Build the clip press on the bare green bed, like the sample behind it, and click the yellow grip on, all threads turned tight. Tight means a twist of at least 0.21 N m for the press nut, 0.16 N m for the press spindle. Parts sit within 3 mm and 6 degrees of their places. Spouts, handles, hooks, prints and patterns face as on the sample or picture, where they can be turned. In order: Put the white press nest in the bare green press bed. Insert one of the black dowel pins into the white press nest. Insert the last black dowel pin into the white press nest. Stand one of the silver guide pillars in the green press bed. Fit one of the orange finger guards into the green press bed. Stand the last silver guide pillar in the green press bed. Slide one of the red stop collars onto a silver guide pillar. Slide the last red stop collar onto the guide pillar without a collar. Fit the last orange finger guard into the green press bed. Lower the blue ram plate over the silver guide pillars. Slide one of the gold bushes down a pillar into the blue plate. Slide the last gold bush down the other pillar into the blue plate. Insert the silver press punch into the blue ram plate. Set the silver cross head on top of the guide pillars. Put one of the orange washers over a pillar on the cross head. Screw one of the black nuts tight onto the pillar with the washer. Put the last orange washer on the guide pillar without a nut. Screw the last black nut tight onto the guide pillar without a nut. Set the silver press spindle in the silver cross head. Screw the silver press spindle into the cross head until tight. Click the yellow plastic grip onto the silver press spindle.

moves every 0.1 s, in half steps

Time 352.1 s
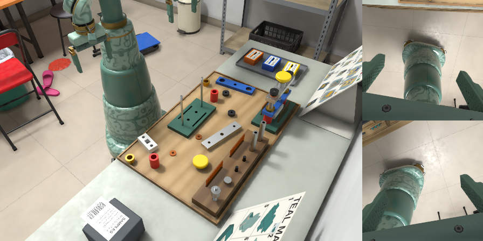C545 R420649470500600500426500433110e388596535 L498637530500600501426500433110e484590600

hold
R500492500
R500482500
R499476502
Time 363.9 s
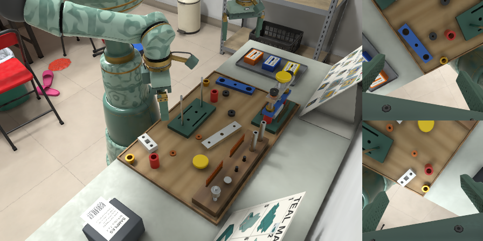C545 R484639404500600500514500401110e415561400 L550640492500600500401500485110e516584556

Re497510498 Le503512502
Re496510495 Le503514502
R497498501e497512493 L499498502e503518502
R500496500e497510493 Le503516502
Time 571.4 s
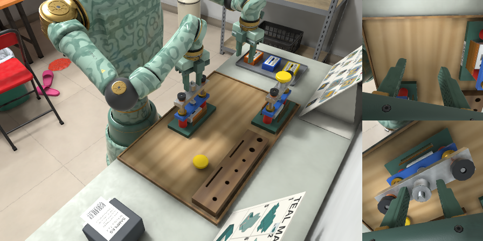C545 R505665455500600500574500567042e456631406 L556662492500600500563500422050e551633560

R497500501500398500500e499498497
R500500500500398500500e498500499
R500498500500398500500e500502500
R499498502500398500500e500500500
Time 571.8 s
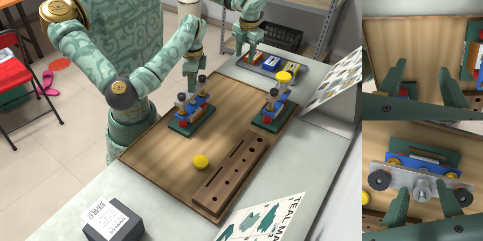C545 R505665455499600500508500600042e456631406 L556662492500600500563500422050e551633560

R499500502500398500500e499504502
R500500500500398500500e499504502
R500500500502396501500e498502499
R500498500502398501500e499498497
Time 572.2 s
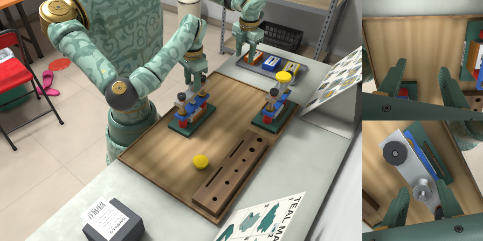C545 R505665455499600500438500578042e456631407 L556662492500600500563500422050e551633560

R497498501500398500500
R497500501501398498500
R499500502500396500500
R500500500500404500500
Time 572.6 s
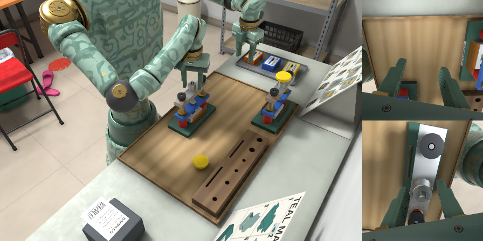C545 R505665455500600500401500514042e456635408 L556662492500600500563500422050e551633560

R500498500500440500500
R499500502500478500500
hold
hold
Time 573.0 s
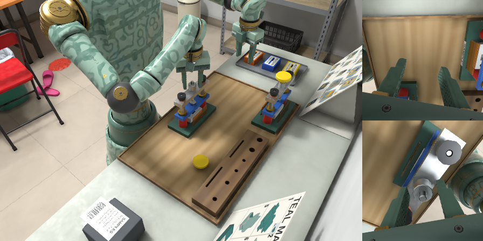C545 R505666455500600500401500487042e456637410 L556662492500600500563500422050e551633560

R500498500
hold
R498498499
hold
R498498499
hold
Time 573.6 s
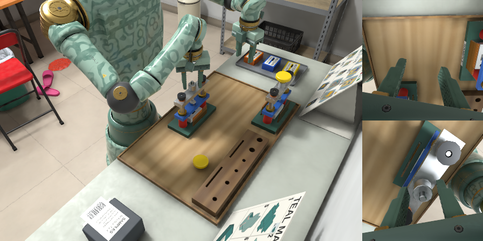C545 R505665455500600500401500488042e455637409 L556662492500600500563500422050e551633560

hold
R498500499500544500460
R498500499500590500460
R500500500500610500473e501468481
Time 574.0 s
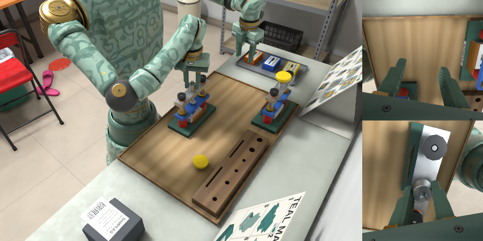C545 R505665455500600500404500529026e455634408 L556662492500600500563500422050e551633560

R500500500500612500500
R500500500500612500500
R500500500500612500500e501462484
R500500500500612500500
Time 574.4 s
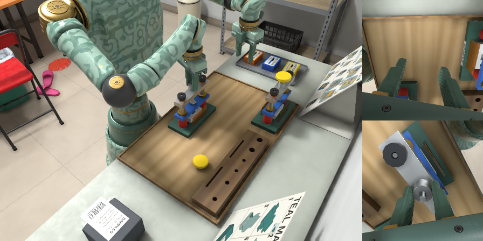C545 R505665455500600500456500590026e456626404 L556662492500600500563500422050e551633560

R500500500500612500500e502466489
R500500500499612502500
R500500500499612502500
R500500500500610500500e501464491
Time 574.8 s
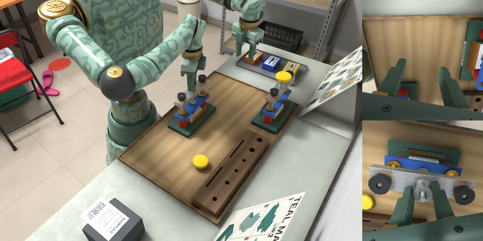C545 R505665455500600500536500593026e456618402 L556662492500600500563500422050e551633560

R500500500500612500500
R500500500499612502500
R500500500500612500500e502468497
R498500499500612500500
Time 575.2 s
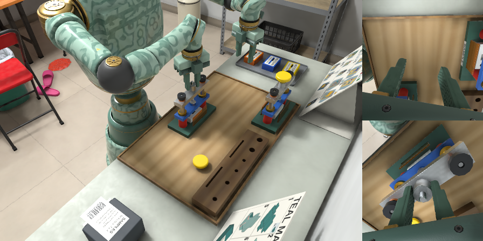C545 R505665455500600500593500538026e457610401 L556662492500600500563500422050e551633560

R498500499499612502500
R498500499499612502500
R498500499500610500500
R498500499499610502500e502468501
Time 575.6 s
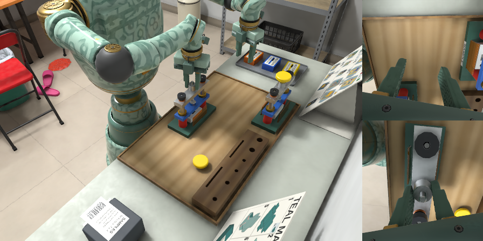C545 R505666455500600500591500458026e457602401 L556662493500600500563500422050e551633560

R498500499499612502500
R498500499500612500500
R498500499502612501500
R498500499502612501500
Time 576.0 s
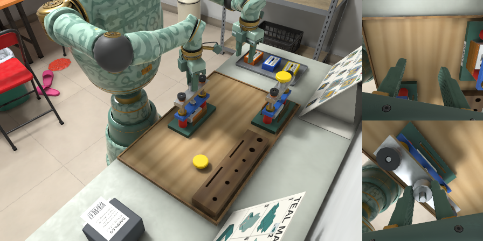C545 R505666455500600500531500405026e458595402 L556662493500600500563500422050e551633560

R497500501500610500500
R497498501500612500500
R497498501502612501500
R497498501502612501500e502468511
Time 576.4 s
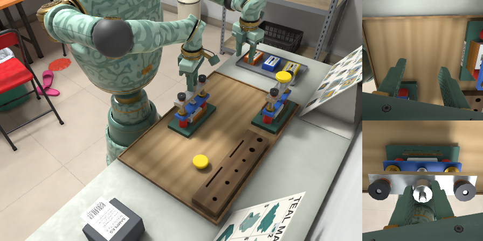C545 R505666455500600500452500412026e459587404 L556662492500600500563500422050e551633560

R497498501500612500500
R497500501500610500500
R497500501500610500500
R497500501500612500500
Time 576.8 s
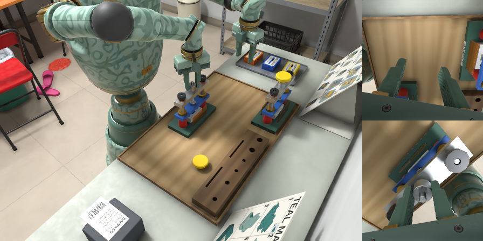C545 R505666455500600500403500475026e460579408 L556662492500600500563500422050e551633560

R497500501500612500500
R497500505501608503500e512422565
R495500504501600503500e517386619
R499498502499568502500e512414604
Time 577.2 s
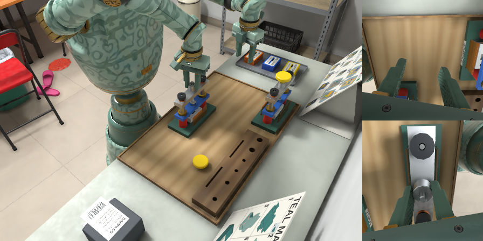C545 R505666455500600501409499542026e462563422 L556662492500600500563500422050e551633560

R498498499497528501500
hold
hold
R500498500500454500515
